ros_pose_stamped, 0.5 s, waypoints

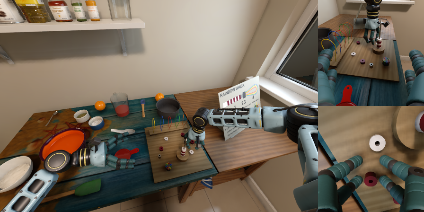R 458 -291 786, 0 0 -100, 34 94 0, 24, tips 19 -20 131, 19 21 131, -19 22 131, -19 -22 131. L 416 48 937, 14 -96 -26, -99 -15 0, 112, tips 19 66 131, 19 -66 131, -19 -66 131, -19 66 131. Base. Camera 136 -19 1388, 74 -17 -65, -22 -97 0
right_pose: {position: {x: 0.4585, y: -0.2905, z: 0.7857}, orientation: {x: -0.172, y: -0.985, z: -0.001, w: 0.001}}
right_gripper: {position: 0.0244}
right_thumb: {thumb_x: 0.0186, thumb_y: -0.0200, thumb_z: 0.1310}
right_index: {index_x: 0.0186, index_y: 0.0207, index_z: 0.1310}
right_middle: {middle_x: -0.0186, middle_y: 0.0216, middle_z: 0.1309}
right_ring: {ring_x: -0.0186, ring_y: -0.0221, ring_z: 0.1308}
left_pose: {position: {x: 0.4164, y: 0.0477, z: 0.9368}, orientation: {x: 0.601, y: -0.519, z: 0.460, w: 0.398}}
left_gripper: {position: 0.1117}
left_thumb: {thumb_x: 0.0186, thumb_y: 0.0661, thumb_z: 0.1311}
left_index: {index_x: 0.0186, index_y: -0.0660, index_z: 0.1311}
left_middle: {middle_x: -0.0186, middle_y: -0.0660, middle_z: 0.1311}
left_ring: {ring_x: -0.0186, ring_y: 0.0661, ring_z: 0.1310}
base: {forward: 0.0000, left: 0.0000, turn_left: 0.000}

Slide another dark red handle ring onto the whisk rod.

right_pose: {position: {x: 0.4582, y: -0.2907, z: 0.7857}, orientation: {x: -0.171, y: -0.985, z: -0.001, w: -0.002}}
right_gripper: {position: 0.0064}
right_thumb: {thumb_x: 0.0186, thumb_y: -0.0102, thumb_z: 0.1310}
right_index: {index_x: 0.0186, index_y: 0.0113, index_z: 0.1310}
right_middle: {middle_x: -0.0186, middle_y: 0.0179, middle_z: 0.1320}
right_ring: {ring_x: -0.0186, ring_y: -0.0199, ring_z: 0.1308}
left_pose: {position: {x: 0.4162, y: 0.0476, z: 0.9369}, orientation: {x: 0.601, y: -0.519, z: 0.460, w: 0.398}}
left_middle: {middle_x: -0.0186, middle_y: -0.0661, middle_z: 0.1310}
base: {forward: 0.0000, left: -0.0001, turn_left: 0.000}
